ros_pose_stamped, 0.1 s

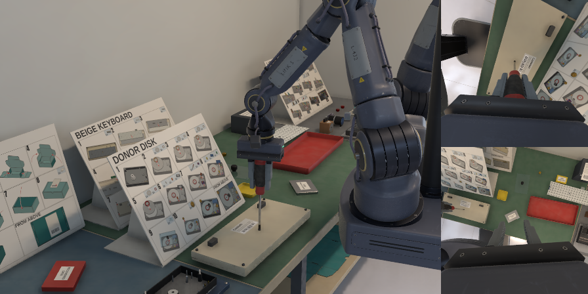R 327 -328 463, 39 5 -92, 15 -99 1, 38. L 379 76 165, 1 1 -100, 100 9 1, 29. Base. Camera -45 1360 754, 36 -87 -34, -93 -37 -2
right_pose: {position: {x: 0.3273, y: -0.3276, z: 0.4634}, orientation: {x: -0.977, y: -0.075, z: -0.200, w: 0.012}}
right_gripper: {position: 0.0383}
left_pose: {position: {x: 0.3786, y: 0.0763, z: 0.1652}, orientation: {x: 0.676, y: 0.737, z: 0.004, w: 0.001}}
left_gripper: {position: 0.0288}
base: {forward: 0.0000, left: 0.0000, turn_left: 0.000}

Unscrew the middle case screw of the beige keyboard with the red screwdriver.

right_pose: {position: {x: 0.3273, y: -0.3276, z: 0.4634}, orientation: {x: -0.977, y: -0.075, z: -0.199, w: 0.012}}
left_pose: {position: {x: 0.3789, y: 0.0763, z: 0.1697}, orientation: {x: 0.692, y: 0.722, z: 0.004, w: 0.000}}
left_gripper: {position: 0.0005}
